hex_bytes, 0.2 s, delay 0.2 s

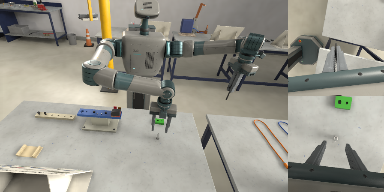R 124 634 569, 0 100 0, 99 0 -12, 62. L 508 445 708, 0 100 0, 34 0 -94, 5. Base. Camera 724, 4 59 81, 100 -6 0

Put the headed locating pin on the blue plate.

82C7FD8E6800800800C03800800800800800800FFF800800800
